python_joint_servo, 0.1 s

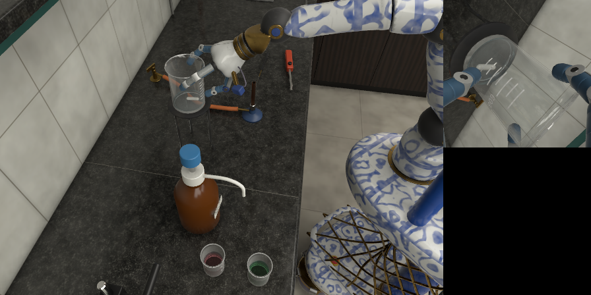R joints -63 18 -16 86 14 26 -11, 473 507 277, 49 61 -63, 39 49 78, 94, tips 0 -54 147, 49 24 148, -50 24 147. Torso joints 506. Camera -149 806 828, 55 -33 -77, -54 -84 -3
arm.servo_j([-1.101, 0.313, -0.282, 1.508, 0.242, 0.446, -0.191])
arm.gripper.move(0.094)
arm.move_thumb(0.000, -0.054, 0.147)
arm.move_index(0.049, 0.024, 0.148)
arm.move_middle(-0.050, 0.024, 0.147)
torso.move(0.506)

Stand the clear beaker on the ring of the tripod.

arm.servo_j([-1.101, 0.314, -0.282, 1.507, 0.242, 0.448, -0.190])
arm.gripper.move(0.079)
arm.move_index(0.037, 0.022, 0.148)
arm.move_middle(-0.036, 0.021, 0.147)
